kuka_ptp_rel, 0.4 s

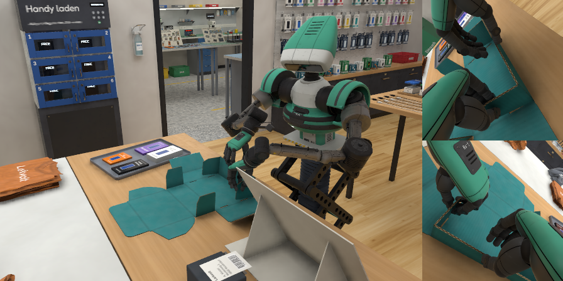R joints 61 13 -59 108 20 -105 66, 492 34 100, 2 2 -100, 100 -5 1, 21, tips 15 28 125, 21 65 125, 4 65 126, -12 66 122, -28 68 109. L joints 68 41 -57 84 95 -75 -60, 549 127 61, 9 -1 -100, 1 100 -1, 0, tips 14 -41 123, 18 -52 125, 1 -54 125, -11 -44 120, -28 -51 109. Torso joints 225. Base. Camera 1305 1065 706, -52 -78 -35, -83 56 -2

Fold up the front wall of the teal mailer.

R: PTP_REL {A1 -1.83, A2 0.55, A3 -1.44, A4 -0.65, A5 -1.71, A6 2.11, A7 0.81}
R: GRIP(12.9)
R: SET_thumb({thumb_x -0.5, thumb_y 4.1, thumb_z -0.2})
R: SET_index({index_x 0.0, index_y -2.5, index_z 0.0})
R: SET_middle({middle_x 0.0, middle_y -3.1, middle_z 0.0})
R: SET_ring({ring_x 0.0, ring_y -3.2, ring_z 0.1})
R: SET_little({little_x -0.2, little_y -2.4, little_z 0.1})
L: SET_index({index_x -0.1, index_y -1.2, index_z 0.9})
L: SET_middle({middle_x -0.7, middle_y 1.4, middle_z -0.2})
